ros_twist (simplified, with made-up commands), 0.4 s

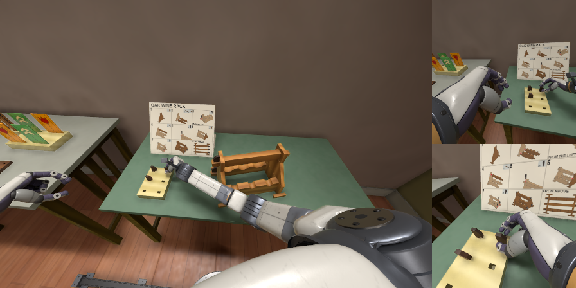R 671 26 844, 33 62 -72, 89 -46 1, 25, tips 15 27 124, 24 66 125, 6 66 125, -10 40 66, -21 39 59. L 527 319 1082, 22 -57 -79, -96 0 -26, 26, tips 15 -26 124, 23 -67 126, 6 -68 125, -10 -40 66, -21 -39 60. Base. Head -23 44. Camera 126 -32 1493, 66 -28 -69, -39 -92 0

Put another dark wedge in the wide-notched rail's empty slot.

right_twist: {linear: {x: -0.001, y: 0.001, z: -0.002}, angular: {x: 0.00, y: 0.00, z: 0.00}}
right_gripper: {position: 0.013}
right_thumb: {thumb_x: 0.000, thumb_y: 0.005, thumb_z: 0.000}
right_index: {index_x: 0.000, index_y: -0.009, index_z: 0.000}
right_middle: {middle_x: 0.000, middle_y: -0.009, middle_z: 0.000}
right_ring: {ring_x: 0.000, ring_y: 0.000, ring_z: 0.000}
right_little: {little_x: 0.000, little_y: 0.000, little_z: 0.000}
left_twist: {linear: {x: 0.000, y: 0.000, z: 0.000}, angular: {x: 0.00, y: 0.00, z: 0.00}}
left_gripper: {position: 0.027}
left_thumb: {thumb_x: 0.000, thumb_y: 0.000, thumb_z: 0.000}
left_index: {index_x: 0.000, index_y: 0.000, index_z: 0.000}
left_middle: {middle_x: 0.000, middle_y: 0.000, middle_z: 0.000}
left_ring: {ring_x: 0.000, ring_y: 0.000, ring_z: 0.000}
left_little: {little_x: 0.000, little_y: 0.000, little_z: 0.000}
cmd_vel: {linear: {x: 0.000, y: 0.000}, angular: {z: 0.000}}
head: {pan: 0.00, tilt: 0.00}
